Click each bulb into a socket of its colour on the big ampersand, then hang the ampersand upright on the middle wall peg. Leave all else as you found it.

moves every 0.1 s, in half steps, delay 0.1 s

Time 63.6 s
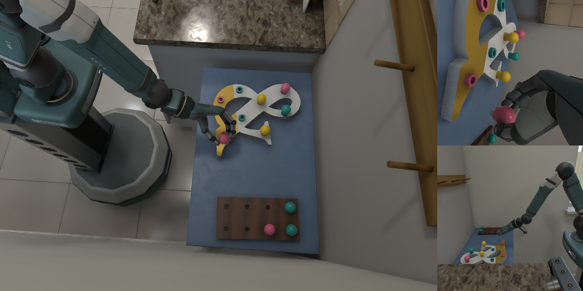C571 R505698325543561433584500554025t515527624i524567625m506567625e412589354

R501544532
R501540513
R500524504
R499508503500500500500
hold
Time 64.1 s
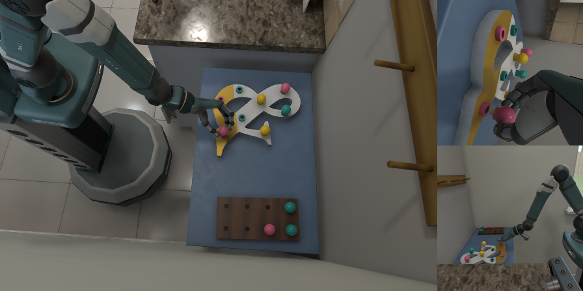C571 R505707333546562436581501559025t515527624i524567625m506567625e419593355

R500500500
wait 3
R499500498
hold
Rt499505499m500498500
hold
hold
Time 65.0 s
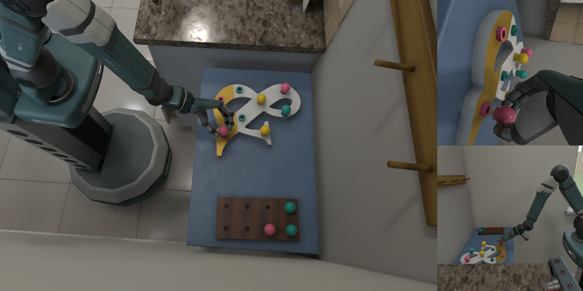C571 R505707333546561436581501559025t515527624i524567625m506567625e419593355

R504502498
R505506498
R504510498
R500510500
R500508500
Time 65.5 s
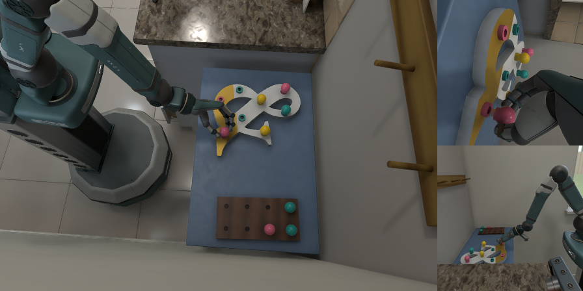C571 R505708333546561436581501559025t514527624i524567625m506567626e420594355

R500506500
hold
hold
hold
R500502500t501502500i500499500m500499500
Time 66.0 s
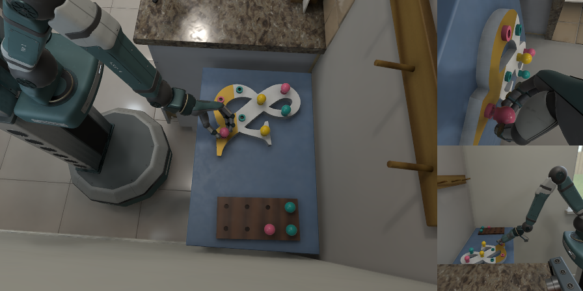C571 R505710333546561436581501559025t514527624i524567625m506567626e422595354

R500504500t499500500i500499500m500499500
R500504500t500498500i500502500m500502500
Rt500496500i500504500m500504500
Rt500495500i500506500m500507500
Rt501496500i500504500m500504500
